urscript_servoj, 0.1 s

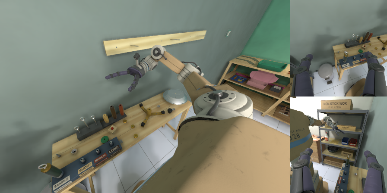R joints 63 63 -37 79 -82 65 120, 382 -279 485, 0 100 -7, 100 1 2, 126, tips 0 -74 146, 0 74 147. L joints 40 78 -20 141 -54 -13 -157, 412 258 412, 71 -50 -50, -54 -84 6, 126, tips 0 75 146, 0 -74 147. Torso joints 580. Base. Head -52 39. Camera 67 -66 701, 48 -61 -63, -78 -62 0
servoj([1.0950, 1.1027, -0.6439, 1.3725, -1.4365, 1.1347, 2.1002]) # right
rq_move(0) # right
set_thumb([0.000, -0.074, 0.146]) # right
set_index([0.000, 0.074, 0.147]) # right
servoj([0.7036, 1.3591, -0.3532, 2.4654, -0.9410, -0.2220, -2.7409]) # left
rq_move(0) # left
set_thumb([0.000, 0.075, 0.146]) # left
set_index([0.000, -0.074, 0.147]) # left
set_torso([0.580])
set_base([0.000, 0.000, 0.0000])
set_head([-0.9005, 0.6821])

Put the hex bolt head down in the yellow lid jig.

servoj([1.0874, 1.1054, -0.6328, 1.3803, -1.4351, 1.1340, 2.1057]) # right
servoj([0.7012, 1.3650, -0.3506, 2.4701, -0.9372, -0.2208, -2.7378]) # left
set_base([0.035, -0.011, -0.0971])
